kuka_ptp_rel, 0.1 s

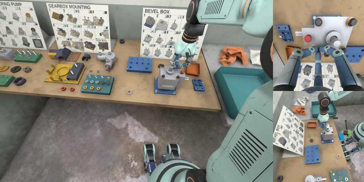R joints 1 11 92 1 66 -56, 469 -10 144, 0 1 -100, 58 81 0, 7, tips 0 -11 146, 10 6 146, -10 5 146. Torso joints 175. Camera 48 209 560, 53 0 -85, 0 -100 0

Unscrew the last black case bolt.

PTP_REL {A1 0.00, A2 0.08, A3 -0.07, A4 -0.01, A5 0.04, A6 -12.69}
GRIP(0.0)
